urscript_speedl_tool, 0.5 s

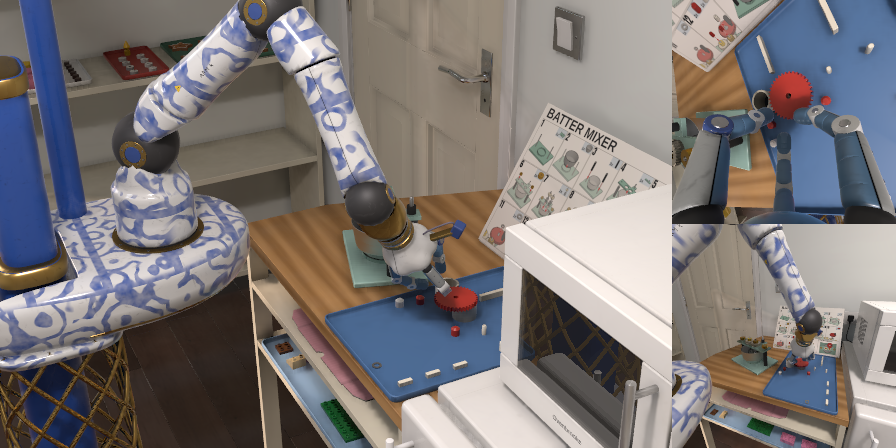R 133 859 1468, 43 80 42, -43 59 -68, 28, tips 0 -22 145, 19 11 145, -19 11 145. Base. Camera 1753, -2 45 89, 100 4 0

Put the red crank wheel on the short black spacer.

speedl(in_tool([-0.029, 0.025, -0.022, 0.47, 0.29, 0.35]), a=5)
rq_move(194)
set_thumb([0.000, -0.006, 0.003])
set_index([0.009, 0.004, 0.005])
set_middle([-0.006, 0.004, 0.003])
set_base([0.000, 0.000, 0.000])
